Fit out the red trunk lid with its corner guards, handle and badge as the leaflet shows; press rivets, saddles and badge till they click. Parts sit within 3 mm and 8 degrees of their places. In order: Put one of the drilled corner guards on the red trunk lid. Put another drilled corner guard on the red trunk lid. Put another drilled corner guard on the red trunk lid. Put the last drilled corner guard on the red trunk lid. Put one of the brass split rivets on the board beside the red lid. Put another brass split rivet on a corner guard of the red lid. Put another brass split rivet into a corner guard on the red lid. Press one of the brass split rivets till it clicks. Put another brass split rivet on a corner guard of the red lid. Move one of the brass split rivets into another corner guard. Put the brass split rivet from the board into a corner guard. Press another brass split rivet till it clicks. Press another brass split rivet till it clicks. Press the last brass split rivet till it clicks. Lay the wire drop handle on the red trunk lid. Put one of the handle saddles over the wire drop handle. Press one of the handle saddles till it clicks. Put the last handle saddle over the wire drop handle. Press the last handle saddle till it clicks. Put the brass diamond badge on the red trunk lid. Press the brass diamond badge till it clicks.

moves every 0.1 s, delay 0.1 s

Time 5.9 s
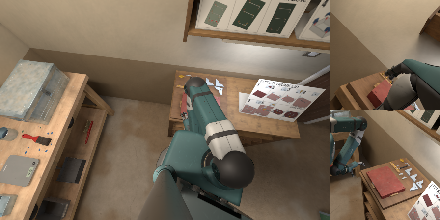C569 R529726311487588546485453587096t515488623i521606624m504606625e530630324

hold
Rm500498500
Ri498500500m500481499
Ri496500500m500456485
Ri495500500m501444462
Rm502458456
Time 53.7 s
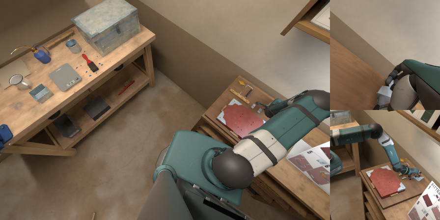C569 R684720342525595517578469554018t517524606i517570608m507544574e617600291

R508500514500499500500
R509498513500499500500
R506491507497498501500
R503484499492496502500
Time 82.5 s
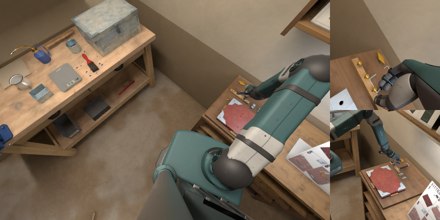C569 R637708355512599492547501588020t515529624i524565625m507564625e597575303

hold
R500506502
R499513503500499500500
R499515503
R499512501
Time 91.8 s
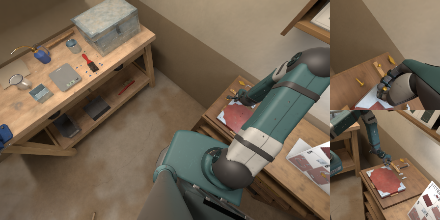C569 R619707347508600495547500588000t515541624i523555624m506553625e591570304

R499496500497493496500
R500497501
hold
hold
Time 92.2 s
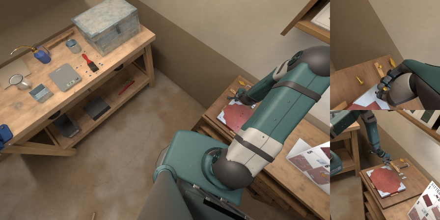C569 R619706348512599493542501591000t515541624i523555624m506553625e590568303

hold
R500501500499503503500
R501503499498506506500
R502503499498508507500
R502503500498508507500
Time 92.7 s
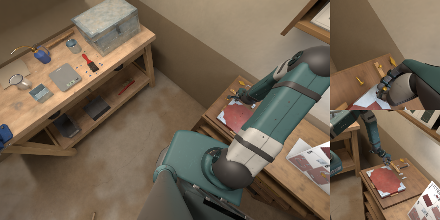C569 R619707347506599491547505588000t515541624i523555624m506553625e591569303

R502503500498508507500
R502503500498507506500
R501502500499504504500
R500503500
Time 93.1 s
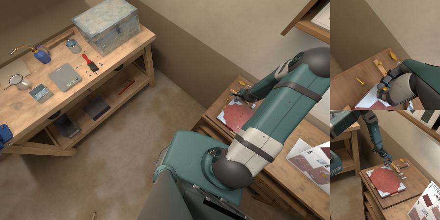C569 R619708347496599489554512583000t515541624i523555624m506553625e591569303

R500504500
R500504500500500500500
hold
hold
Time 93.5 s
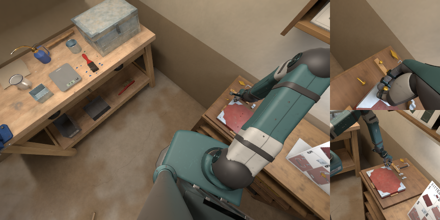C569 R619709347495599488555513582000t515541624i523555624m506552625e592571304

R500500499i500500501
hold
R499500499t500501500
Ri500499500m500499500
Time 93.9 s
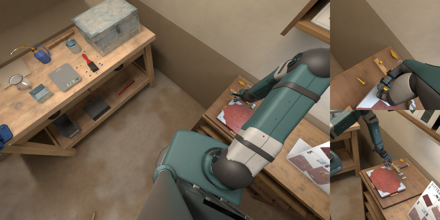C569 R619709347495599488555513582000t515541624i523554625m506552625e592570304

R499501499
Rt500501500
Rm500499500
Ri500499500
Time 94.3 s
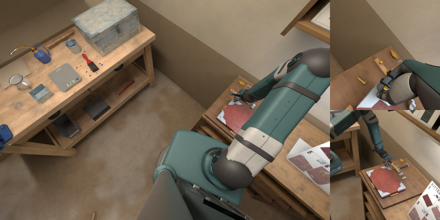C569 R619709347495599488555513582000t515541624i523553625m506552625e592570304

Rt500502500
Rt500502499m500499499
R500500500m500498499
Rt500502499i500499500
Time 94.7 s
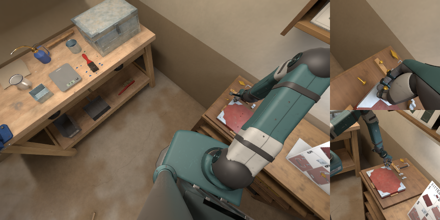C569 R619709347494599488555513582000t515543624i523553625m506551624e592570304

Rm500499500
Rt500498500i500501500m500502501
Rt500493501i500505500m500507501
Rt500490501i501508500m500510501
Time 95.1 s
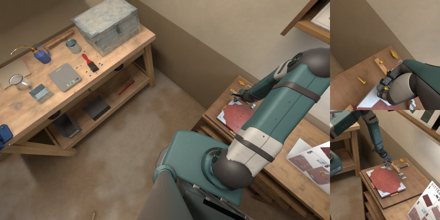C569 R619709347494599488555513582000t515542623i523553625m506551625e592570304

Ri501508501
Ri501507501
Ri500506501
hold
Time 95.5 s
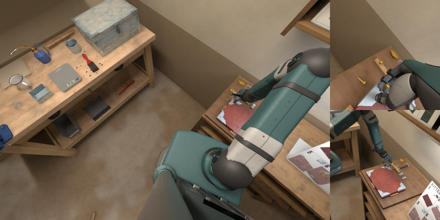C569 R619709347494599488555513582011t515533624i524559625m506560625e592570304

hold
hold
hold
hold
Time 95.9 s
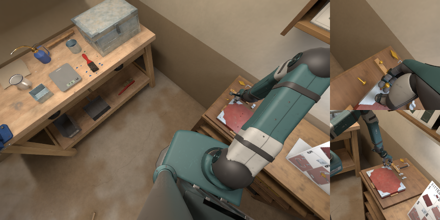C569 R619709347494599488555513582013t515533624i523561625m506560625e592570304

hold
R500501499
R499501498i501502501
R499501497
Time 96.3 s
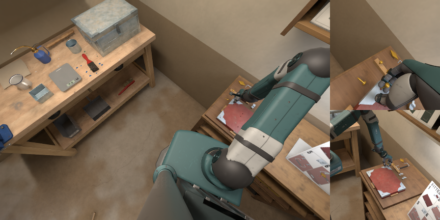C569 R619709347495599488555513582013t515533624i523562625m506560625e592570304

R498501497
hold
R499502498i500500501
hold
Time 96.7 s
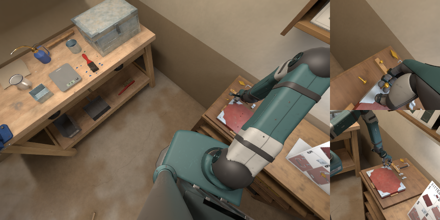C569 R618709346495599489555512582014t515533624i524563626m506560625e592570304

Ri500499500
hold
hold
hold
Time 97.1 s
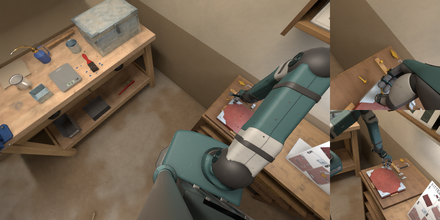C569 R618709346495599489555512582013t515533624i524561626m506560625e592570303

hold
hold
hold
R500498500
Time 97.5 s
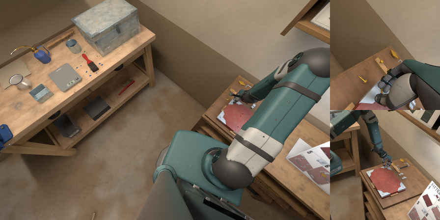C569 R618709346495599488555513582012t515533624i524560626m506560625e592570303

R500494499t500496500i500506500m500504500
R501490497501499499500i500505500
R502487494502499497500i500503500
R503485490502498495500
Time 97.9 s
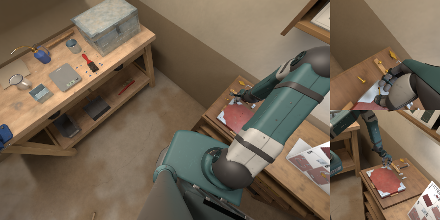C569 R618705345497599490555510583020t515529624i524565626m506564625e591566302

R504483486502496494500
R504482484503496493500
R504482485503497493500
R503489490502498495500
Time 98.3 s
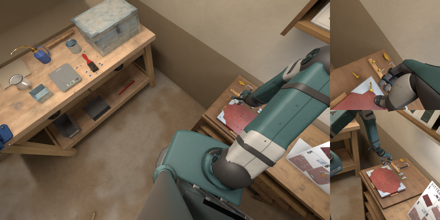C569 R620699340506600493552503585021t515529624i524565626m506564625e590561298

R501497496
hold
hold
R509509524499496499500
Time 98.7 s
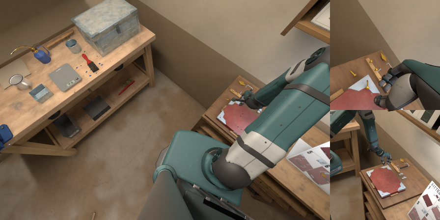C569 R621697338509599494551500586021t515529624i524565626m506564625e590559296

R518518548498493499500
R520524555498493499500
R517524547499494498500
R510517529499496498500
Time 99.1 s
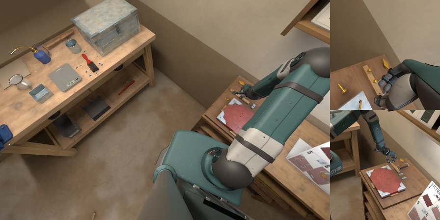C569 R627705355511599492543502590021t515529624i524565626m506564625e591569302

R505510514500498499500
hold
R500501502
hold
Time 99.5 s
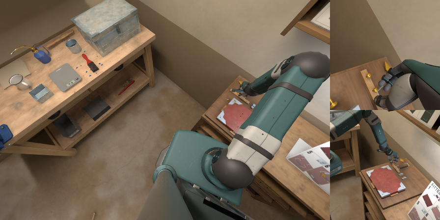C569 R630708362512599492541502591021t515529624i524565626m506564625e593576306

hold
R499506502
R498511504500499500500
R498512503
R499510501t500505500i500494500m500495500
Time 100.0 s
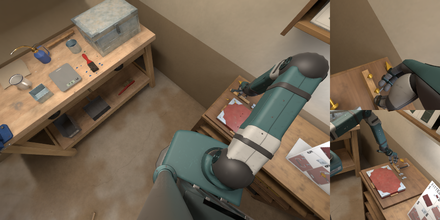C569 R629711363513599493540502592021t515529624i524565626m506564625e593579308

R499506500
Ri500493500m500495500
Rt500504500i500493500m500495500
Rt500504500i500493500m500495500
